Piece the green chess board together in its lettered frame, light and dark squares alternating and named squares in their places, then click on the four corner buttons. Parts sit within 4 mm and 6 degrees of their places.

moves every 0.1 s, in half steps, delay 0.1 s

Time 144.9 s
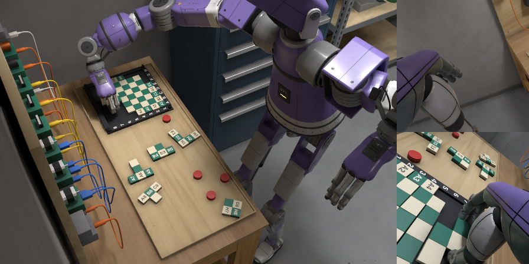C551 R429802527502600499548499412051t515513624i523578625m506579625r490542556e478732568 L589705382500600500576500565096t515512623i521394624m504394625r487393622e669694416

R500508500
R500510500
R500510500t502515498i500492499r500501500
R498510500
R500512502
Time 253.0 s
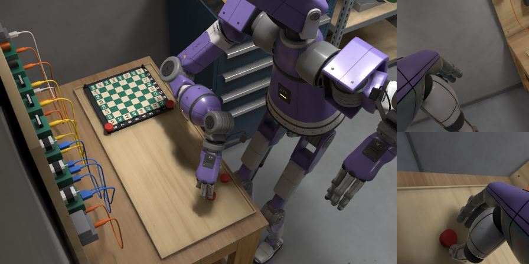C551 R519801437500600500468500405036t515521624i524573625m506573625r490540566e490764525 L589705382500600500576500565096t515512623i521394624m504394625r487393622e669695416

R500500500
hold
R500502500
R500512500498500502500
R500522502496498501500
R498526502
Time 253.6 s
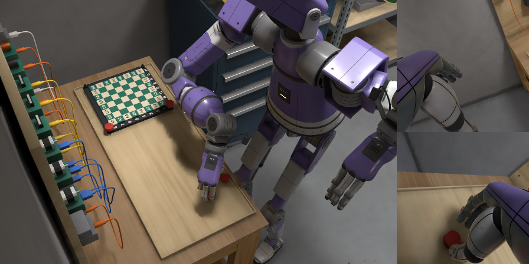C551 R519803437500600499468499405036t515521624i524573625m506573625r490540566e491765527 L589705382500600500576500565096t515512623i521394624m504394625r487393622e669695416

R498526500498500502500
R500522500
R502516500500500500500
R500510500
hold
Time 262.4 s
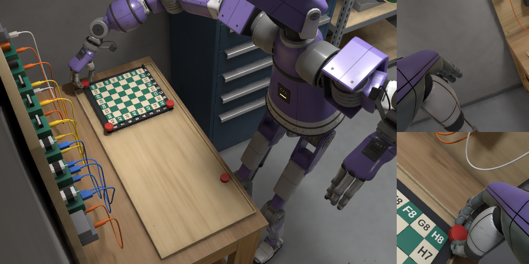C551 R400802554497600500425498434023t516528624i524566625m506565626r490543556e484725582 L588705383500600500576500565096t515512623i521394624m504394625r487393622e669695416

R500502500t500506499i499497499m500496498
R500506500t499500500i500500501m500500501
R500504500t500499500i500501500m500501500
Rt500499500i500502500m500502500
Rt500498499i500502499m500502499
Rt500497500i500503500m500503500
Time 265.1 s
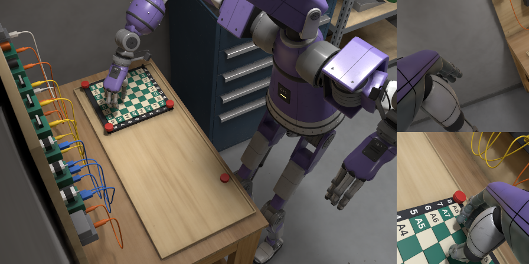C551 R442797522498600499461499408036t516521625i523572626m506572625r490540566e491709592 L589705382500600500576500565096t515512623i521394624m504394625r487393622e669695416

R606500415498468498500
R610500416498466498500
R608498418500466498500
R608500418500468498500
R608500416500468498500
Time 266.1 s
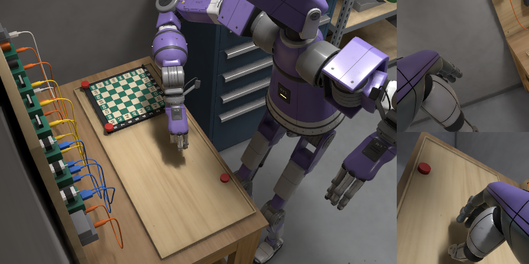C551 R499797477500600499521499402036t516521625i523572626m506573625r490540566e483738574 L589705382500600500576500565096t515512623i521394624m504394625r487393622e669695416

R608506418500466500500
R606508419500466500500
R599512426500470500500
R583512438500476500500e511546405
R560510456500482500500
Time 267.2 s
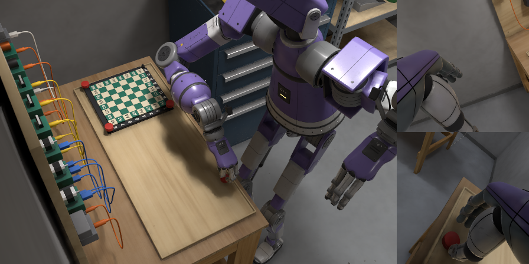C551 R531801454500600500551500414036t516521625i523572626m506573625r490540566e485759540 L589705382500600500576500565096t515512623i521394624m504394625r487393622e669695416

R498512500498500500500
R498522502496500499500
R498528502
R498526500
R500522500
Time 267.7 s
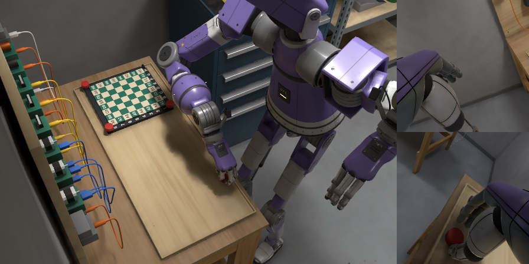C551 R530806454501600498551498414036t516521625i523572626m506573625r490540566e487761542 L589705383500600500576500565096t515512623i521394624m504394625r487393622e669695416

R500518500
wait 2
R500500500
hold
Rt499504500i500497500m500497500
Rt499506500i500495500m500495500
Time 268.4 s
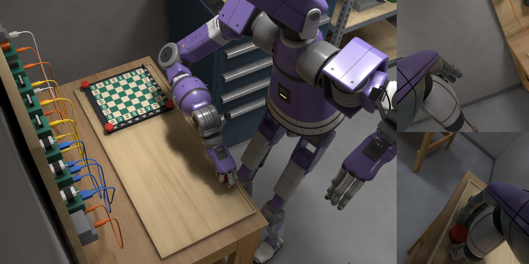C551 R530808454501600498551498414035t515522625i523572626m506572625r490540566e487762542 L589705382500600500576500565096t515512623i521394624m504394625r487393622e669695416

Rt500506500i500494500m500495500
Rt500506500i500494500m500495500
Rt500502500i500495500m500495500
Rt500505498i500498499m500499499
Rt501511497i499496499m500498499r500500498
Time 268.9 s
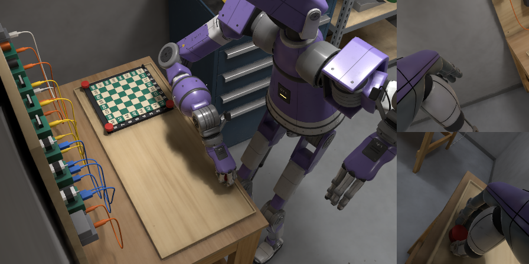C551 R530808454501600498551498414025t515526625i524566626m506566626r490540566e487762542 L589705382500600500576500565096t515512623i521394624m504394625r487393622e669695416

Rt502517495i499494498m500496498r500500497
Ri499492498m500494498
Ri499491497m500493497r500500497
Rr500500497
hold
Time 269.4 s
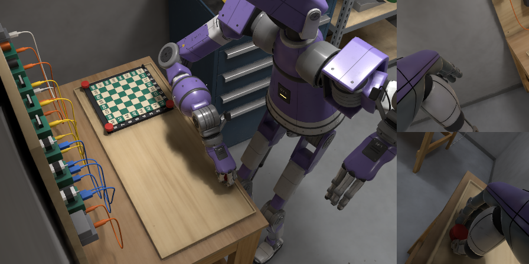C551 R530808454501600498551498414022t515529624i524566625m506566625r490540562e487762542 L589705382500600500576500565096t515512623i521394624m504394625r487393622e669695416

Ri499492498r500500497
hold
R500494500r500501497
R500486500
R500476500
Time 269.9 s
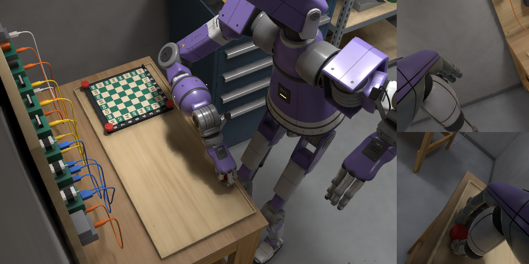C551 R530807454501600498551498414022t515529624i524566625m506566625r490541558e487761542 L589705382500600500576500565096t515512623i521394624m504394625r487393622e669695416

R500468500r500501499
R500470500
R500474500
R500486500r500501499
hold
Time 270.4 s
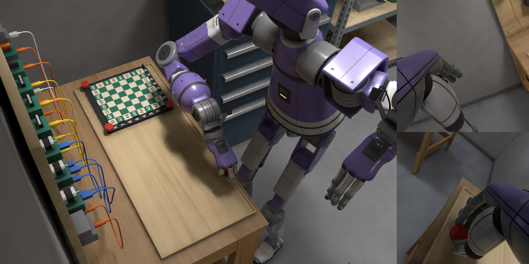C551 R530800454501600498551498414022t515529624i524566625m506566625r490542556e485759541 L589705382500600500576500565096t515512623i521394624m504394625r487393622e669695416

hold
R492494511500498500500
R482488526
R469482550500496500500
R456482575500494500500
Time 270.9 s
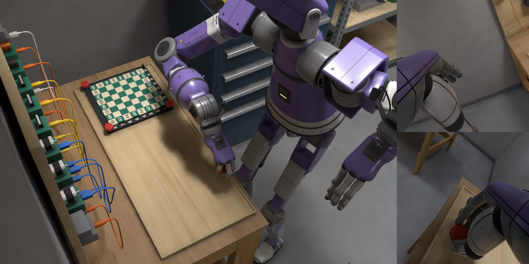C551 R527798459501600498553498415022t515529624i524566625m506566625r490543556e483756547 L589705382500600500576500565096t515512623i521394624m504394625r487393622e669695416

R443484595500492500500
R435486606500492498500
R433492610500492498500
R431498612500492500500
R431502612500492500500
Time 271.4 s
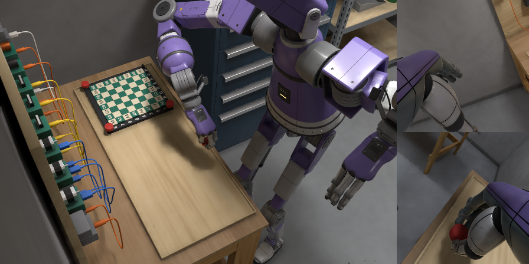C551 R510795487501600498559497419022t515529624i524566625m506566625r490543556e483732577 L589705382500600500576500565096t515512623i521394624m504394625r487393622e669695416

R433502608500492500500
R431502612500490500500
R433500610500490500500
R431500608500490500500
R431502612500490498500
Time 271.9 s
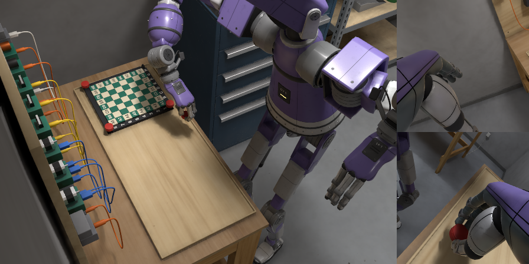C551 R492795516501600497565497424022t515529624i524566625m506566625r490543556e492708593 L589705382500600500576500565096t515512623i521394624m504394625r487393622e669695416

R433502610500490498500
R433500610500490500500e520472515
R433500610500490500500
R433500608500492500500
R433502610500492500500
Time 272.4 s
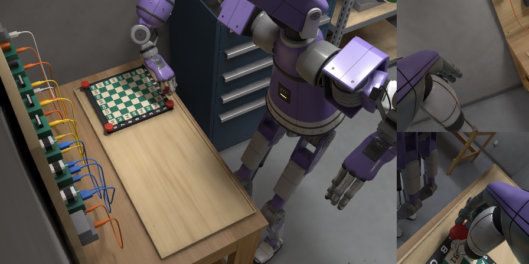C551 R475795546502600496571495429022t515529624i524566625m506566625r490543556e496700596 L589705383500600500576500565096t515512623i521394624m504394625r487393622e669694416

R433502612502490500500
R433502612502490500500
R435506606502490500500
R438510601500492500500
R446518586502492500500
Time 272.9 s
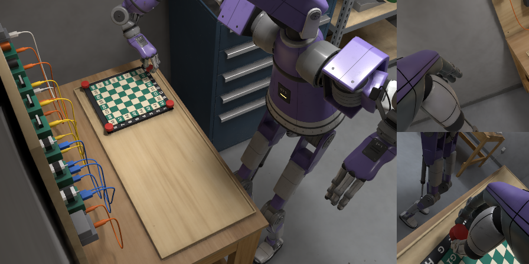C551 R458796574503600495576495435022t515529624i524566625m506566625r490543556e493707594 L589705382500600500576500565096t515512623i521394624m504394625r487393622e669694416

R464522560502494500500
R479522536
R490518515
R496514503t502513497i498491498
hold
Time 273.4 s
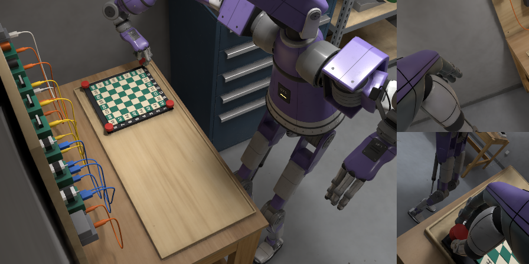C551 R452800584503600495577495437022t515529624i524566625m506566625r490543556e490715590 L589705382500600500576500565096t515512623i521394624m504394625r487393622e669694416

hold
hold
R500502500
R500506500498500498500
R500510500496500497500
R500510500
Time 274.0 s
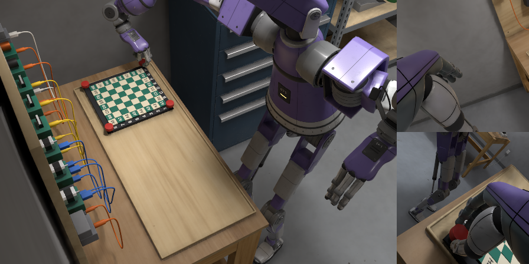C551 R452801584504600495577494437022t516528624i523566625m506566624r490543556e489718589 L589705382500600500576500565096t515512623i521394624m504394625r487393622e669694416

R500506500
Rt501514496m500495499
hold
hold
R500506500
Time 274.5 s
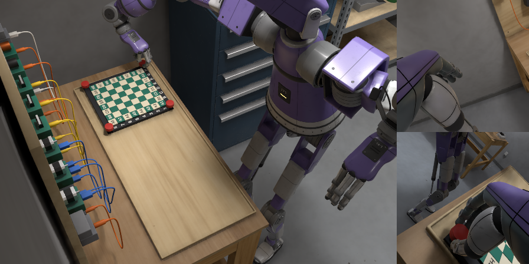C551 R452802583504600494577493437022t515529624i523566625m506566625r490543556e489718589 L589705382500600500576500565096t515512623i521394624m504394625r487393622e669694416

R500510500
R500512502
R500508502
hold
hold
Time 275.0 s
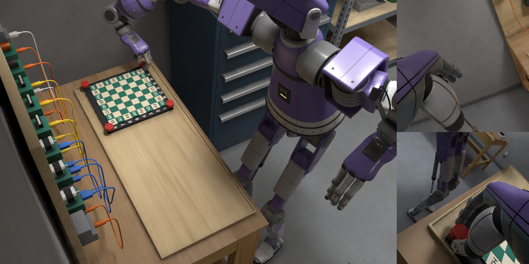C551 R452804583504600494577493437022t515529624i523566626m507566625r490543556e488719588 L589705382500600500576500565096t515512623i521394624m504394625r487393622e669694416

hold
R500498502
R500494502
R500490502
R500490502
hold
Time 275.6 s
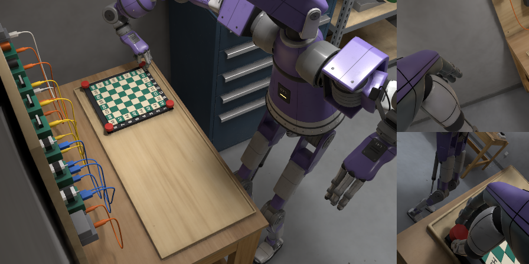C551 R452803583504600494577493437023t515529624i523566626m507567625r490543556e488719588 L588705382500600500576500565096t515512623i521394624m504394625r487393622e669695416

hold
R500494502
hold
Rt502510498i499493498m500495498
R500500502t501503499i500498499m500498499
R500506502t500499500i500501500m500501500
Ri500501500m500502500
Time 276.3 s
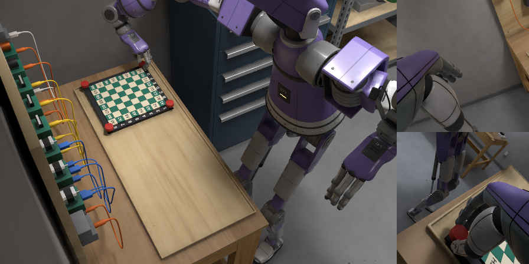C551 R452803583504600494577493437024t515528624i524567626m507567625r490543556e488719588 L589705382500600500576500565096t515512623i521394624m504394625r487393622e669694416

R502502500t500498500i500502500m500502500
Rt500498500i500502500m500502500
R500500500t500494500i500505500m500505500r500499502
R500494500t500494500i500505500m500504500r500499505
R500490500r500499505
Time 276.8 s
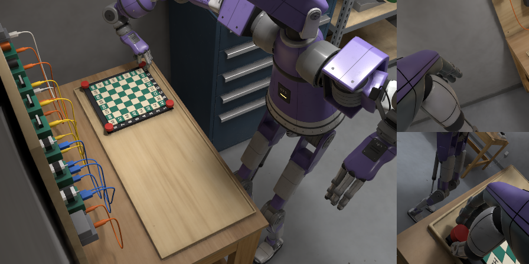C551 R452804584504600494577493437033t514523624i524571626m507572625r490542557e488719588 L589705383500600500576500565096t515512623i521394624m504394625r487393622e669694416

R500482500i500501500r500499506
R500478498r500499505
R500484498t501500500r500499504
hold
hold
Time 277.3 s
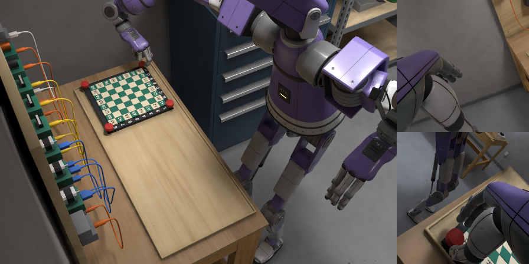C551 R452799583504600494577494437038t515520624i524573626m507573625r490540565e489716590 L589705382500600500576500565096t515512623i521394624m504394625r487393622e669694416

Rr500500501
R500498500t500498500i500502500m500503500
R500488500t500492500i500508500m500508500
R502474500t500489500i500511500m500511500
R508454501m500508500
R514434502
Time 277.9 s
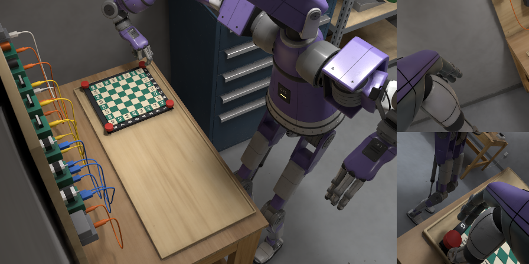C551 R452796584504600494577493437055t515512624i524582626m507582625r490540566e491712592 L589705382500600500576500565096t515512623i521394624m504394625r487393622e669695416

R524420505
R535416507
R544420506e547428526
R548428506e549440525
R540444505e540452515
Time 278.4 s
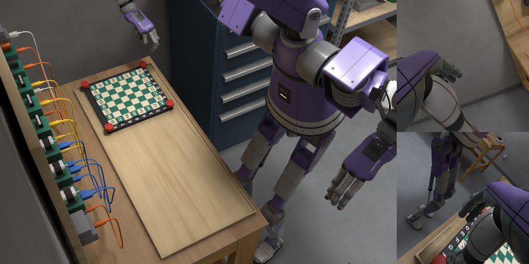C551 R461775585503600495578494437060t515509624i524585626m507584625r490540566e502693598 L589705382500600500576500565096t515512623i521394624m504394625r487393622e669695416

R531460506
R516482502
hold
hold
hold
